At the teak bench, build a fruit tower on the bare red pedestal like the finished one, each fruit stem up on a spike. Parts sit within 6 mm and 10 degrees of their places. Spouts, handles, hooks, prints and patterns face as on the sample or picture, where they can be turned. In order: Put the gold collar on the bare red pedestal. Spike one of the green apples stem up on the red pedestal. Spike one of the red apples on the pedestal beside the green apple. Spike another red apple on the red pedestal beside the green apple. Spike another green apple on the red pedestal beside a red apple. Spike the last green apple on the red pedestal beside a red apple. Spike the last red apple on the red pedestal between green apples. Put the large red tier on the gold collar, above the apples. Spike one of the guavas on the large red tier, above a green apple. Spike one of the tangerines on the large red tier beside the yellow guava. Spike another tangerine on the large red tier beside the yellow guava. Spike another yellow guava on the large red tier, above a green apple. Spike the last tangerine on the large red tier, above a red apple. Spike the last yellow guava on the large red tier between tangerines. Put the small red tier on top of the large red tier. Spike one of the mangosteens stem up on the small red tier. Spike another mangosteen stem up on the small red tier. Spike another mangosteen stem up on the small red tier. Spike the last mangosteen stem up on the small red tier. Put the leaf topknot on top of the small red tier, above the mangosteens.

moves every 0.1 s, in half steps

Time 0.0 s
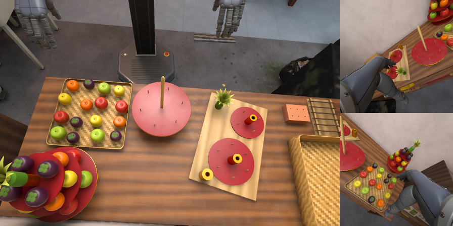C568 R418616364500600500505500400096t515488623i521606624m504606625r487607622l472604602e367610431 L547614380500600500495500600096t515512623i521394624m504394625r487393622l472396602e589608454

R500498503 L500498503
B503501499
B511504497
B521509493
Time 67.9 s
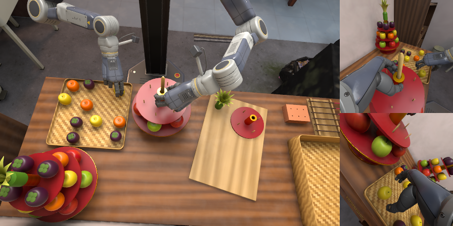C568 R454680354480598494529500404078t515500624i524593625m506593625r490541566l479539559e385642415 L503649328457579543571500570028t515478624i523434625m506434626r490457556l478458551e585631385

hold
R499528501t500505500i500496500m500496500 Lt501486497i499507498m500507497
R500554500t500513500i500488500m500488500 Lt500495499i500502499m500503499
R500554500i500488500m500488500 Lt500501500i500499500m500499500
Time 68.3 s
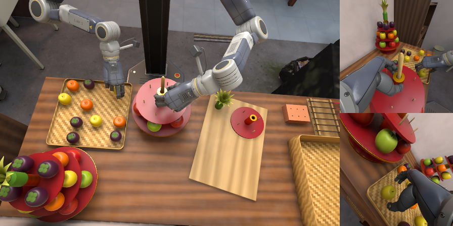C568 R454687354480598494529500404062t515508624i524586626m506585625r490541566l479539559e386644417 L503649328457580543571500570030t515479624i524434625m507434625r490457556l478458551e585631385

R499542501t500512500i500488500m500488500 L501494501t500502500i500498500m500498500
R500526503t500511500i500488500m500488500 L507472495t500503500i500497500m500496500
R500510503t500510500i500488500m500488500 L517446491500498500500t500504500i500496500m500496500
R499502501t500498500i500495500m500495500 L538440491500490500500t500510500i500486500m500487500r500501502l501502502
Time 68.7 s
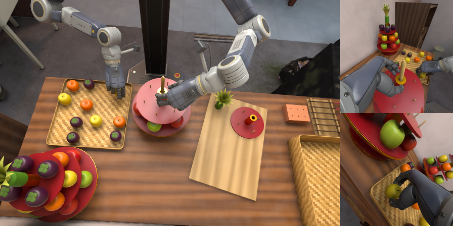C568 R454692354480598494529500404042t515517625i524574626m506573626r490541566l479539559e386645419 L505641326457580542570500571038t515482625i524429626m507429626r490457556l478458551e586628384

Rt501506499i500498499m500499499r500500499l500500499 L561450493500480500500t500513500i500483500m500483500r500502506l501503503e535480521
Rt502518496i499495498m500496497r500500497l500500497 L584476500500472500500t500509500r500501504l500501504e546498547
R500496503t502525495i499492498m500493497 L601504508499468501500r500501503l500501503e546518569
R500474503t502522495r500500497 L608524512500466503500r500500502e538530580
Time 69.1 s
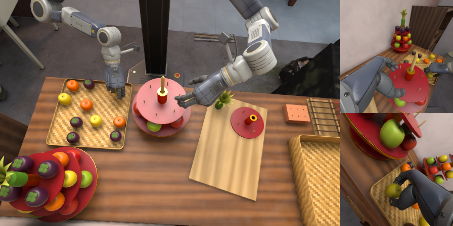C568 R453691354480598494529500404039t516520624i524575625m506574625r490540563l479539557e386645419 L525638325448579531553501585064t515493625i524414625m507414626r490459561l478461555e595628393

R503446503t501523495i499486498m500488497r500500497l501501498 L607530514501466501500l501500502
R513422509m500487497l501501498e506488467 L605534512501468499500r500500502l501500502
R525412517i498485497r500500497l501501498e516490453 L604536511501468499500r500500502
R544418526i498487497l500500498e536500440 L601538511500466500500r500500502l500500502
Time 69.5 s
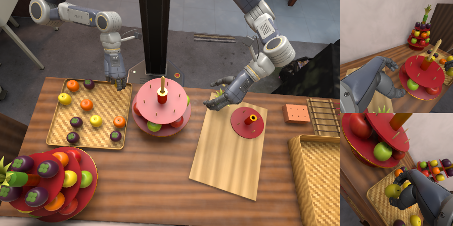C568 R458674356480598494529500404037t515520624i524573625m507572625r490540560l479540554e387643413 L548646327441579517529500596064t515493625i524414625m507414626r490459564l479461557e600635411

R560428536t502523494r500501497l500500498e556506429 L602540510500466500500r500500502
R571438541e573506420 L602540507500466500500l500500502
R577444540r500501498l500501498e587500417 L602540504500466500500
R579446535e600490418 L600540500501466499500r500501501
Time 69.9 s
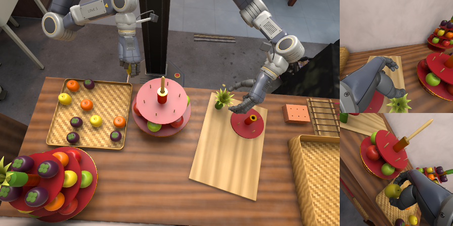C568 R474661364480598494529500404037t515520624i524572625m507572625r490541557l479541552e403644396 L571655327438579501503500600064t515493625i524414625m507414626r490459565l478461559e599641425

R582448526r499501498e607480422 L600540497501466499500
R586450513e599448415 L597542491500466500500
R588452499e586408408 L596542487499466499500
R584454479e570390420 L587544482500468497500
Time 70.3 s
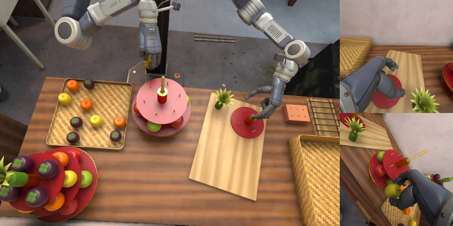C568 R493650365480598494529500404037t515520624i524573625m507572625r490542556l478541551e424632377 L593665323440579486477500597064t515493625i524414625m507414626r490460566l478461560e598643429

R580458460e557392441 L574544481500470500500
R571464443e545400460 L548538487500478500500
R564472433e537430477 L522530493499486499500
R556478424e536460490 L507516498
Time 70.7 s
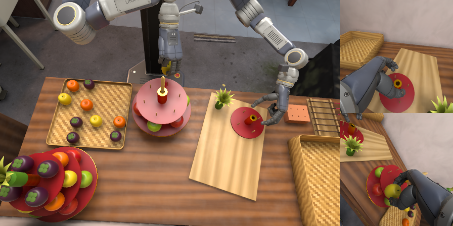C568 R509643352480598495528501404037t515520624i524573625m507572625r490542556l478541551e435611367 L602673320442578477463500593064t515493625i524413625m507414626r490460566l478461560e596645429

R551484417e539474495
R543492417e532480497
R535500426
R522508447
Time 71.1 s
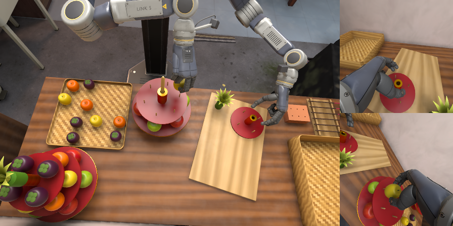C568 R519641335480598495528501404037t515520624i524573625m507572625r490542556l478541551e443606366 L602673320443579477463500593064t515493625i524413625m507414626r490460566l478461560e596645429

R510516468
R501514487t501520496i499490498m499491498r500501499l500501499
Rt501516497i499491498m499493498
hold
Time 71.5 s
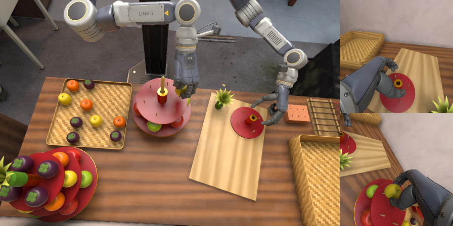C568 R520643332480598494529500404038t515519624i523573625m506572625r490543555l478542550e444607367 L602673320443579477463500593064t515493625i524413625m507414626r490460566l478461560e596645429

hold
hold
R497498500
hold
L496498502
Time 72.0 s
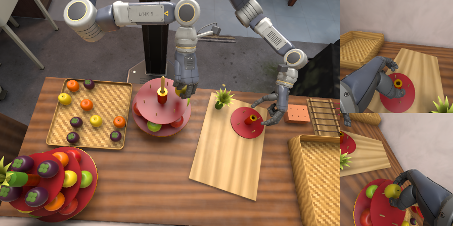C568 R520643332480598494529500404038t515519624i523573625m506572625r490543555l478542550e444607367 L602673320443579477463500593064t515493625i524414625m507414626r490460566l478461560e596645429

R497498503
hold
L499496501
hold
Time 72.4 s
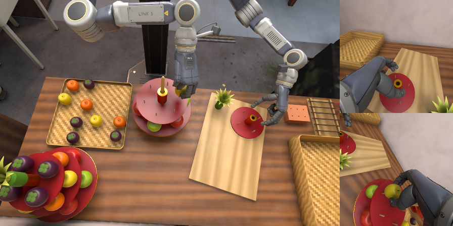C568 R520643332480598494529500404038t515519624i523573625m506572625r490543555l478542550e444607367 L602673320443579477463500593064t515493625i524414625m507414626r490460566l478461560e596645429

R497504503
R496514504
R494522503
R494528503
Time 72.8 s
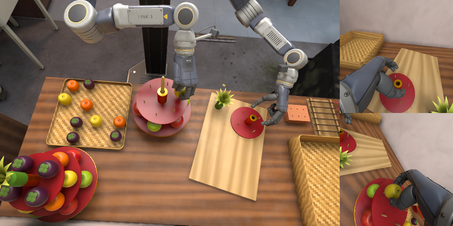C568 R519647332480598494529500404038t515519624i523573625m506572625r490543555l478542550e444609367 L602673319443579477463500593064t515493625i524413625m507414626r490460566l478461560e596645429

R497530503
R499530501
R497540503t501520496m500492498
R499542501t502522495i499490498m500491498
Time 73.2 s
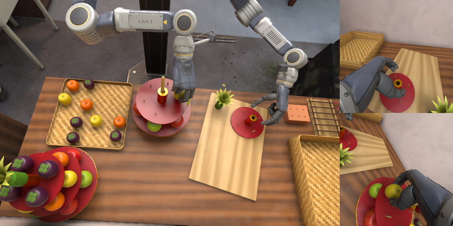C568 R519653332480598493529499404038t514519624i523572625m506571625r490543555l478542550e443612368 L602673320443579477463500593064t515493625i524413625m507414626r490460566l478461560e596645429

R497534500t502524494i499489498m500490497e500510503
Rt503524494
R496516504
Rt504524494
hold
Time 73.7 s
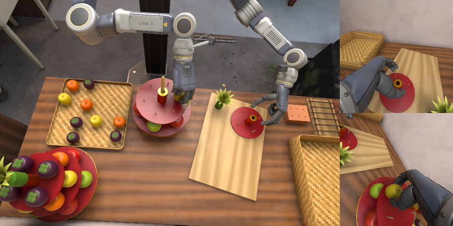C568 R519654332481598493529499404037t513520624i523572625m506571624r490543555l478542550e443613368 L602673320443579477463500593064t515493625i524413625m507414626r490460566l478461560e596645428

R497512503t502512498i500494499m500495499
R497502503t499500500i500499500m500499500
R497484503t500499500i500502500m500501500
R497458503t500498500i500503500m500503500
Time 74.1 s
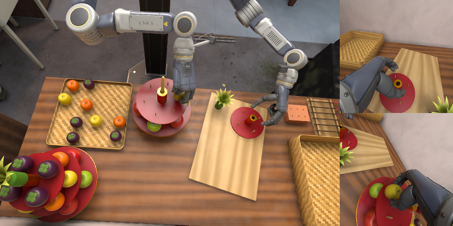C568 R519652331480598494529500404041t513517624i524574625m506573625r490543555l478542550e443612368 L602673319443579477463500593064t515493625i524413625m507414626r490460566l478461560e596645428

R493434510t500498500i500504500m500504500
R486424525501498499500t501493500i500508500m500509500r500499502l500499501e494464492
R474440544501496496500t501485500i500515500m500516500r500498506l501498505e478478494
R458470567501496496500t501484500i500517500m500518500r500499505l500498504e462500497
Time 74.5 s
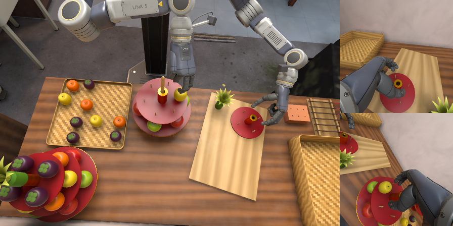C568 R516638338482598494530500405063t514507624i524586625m506585625r490541559l478540553e441607366 L602673320443579477463500593064t515493625i524413625m507414626r490460566l478461560e596645429

R443498578503496497500t501488500m501513500r500497504l501498506e449518502
R430516577503496497500i500506500r500499505e438532508
R418526566501496496500l501500504e423538516
R410534551504496496500r500501503l501500502e408540524
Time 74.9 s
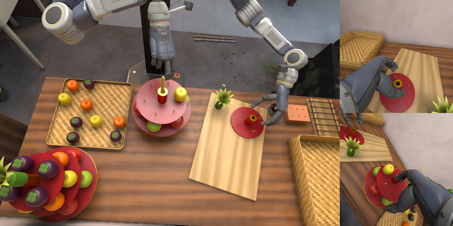C568 R500642354486599494534499406081t515499624i524595625m506594625r490540564l479539558e426613368 L602673319443579477463500593064t515493625i524413625m507414626r490460566l478461560e596645429

R404538531504496496500r500500502l500500502e396540537
R399542516504496496500r500500501e386542553
R398542505503496497500r500500501e383538569
R401540493501496496500e386532583
